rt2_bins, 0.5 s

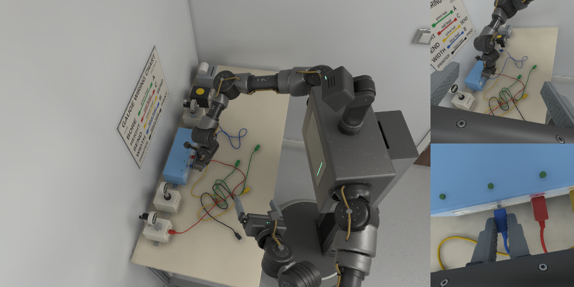R 602 -202 881, 42 -12 -90, -26 -97 1, 15. L 357 192 1331, 17 -92 -36, -90 0 -43, 110. Base. Camera 415 605 2345, 5 -53 -85, -100 4 -8

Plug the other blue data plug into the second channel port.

0 138 125 128 129 128 127 255 128 128 128 128 128 128 0 128 128 128
